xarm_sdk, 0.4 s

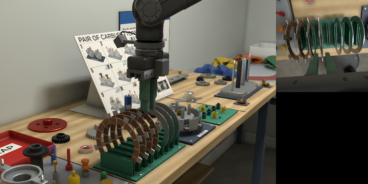R 583 -154 143, 0 0 -100, -66 -75 0, 16. Base. Camera 713 662 394, -13 -96 -26, -99 13 1
arm.set_servo_cartesian([582.9, -153.8, 143.3, -179.8, -0.1, -41.1])
arm.set_gripper_position(123)
base.move(0.0, 0.0, 0.0)

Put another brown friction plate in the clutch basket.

arm.set_servo_cartesian([583.6, -154.0, 139.3, -179.8, -0.1, -41.1])
arm.set_gripper_position(0)
